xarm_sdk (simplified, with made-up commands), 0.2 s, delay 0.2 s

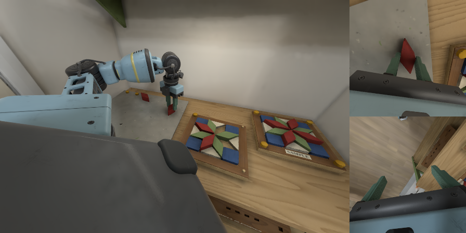R 412 -132 1062, 0 0 -100, 0 100 0, 110. L 356 557 861, 1 0 -100, 39 -92 0, 35. Base. Head 68 39. Camera 181 80 1202, 29 72 -63, 93 -37 0
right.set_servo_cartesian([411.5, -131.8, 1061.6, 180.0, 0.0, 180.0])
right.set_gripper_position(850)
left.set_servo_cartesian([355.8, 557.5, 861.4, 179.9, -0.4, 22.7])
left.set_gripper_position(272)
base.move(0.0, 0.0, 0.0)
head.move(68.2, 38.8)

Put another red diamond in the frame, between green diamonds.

left.set_servo_cartesian([356.9, 554.9, 886.2, 179.8, -0.3, 22.7])
left.set_gripper_position(0)
head.move(68.1, 38.8)
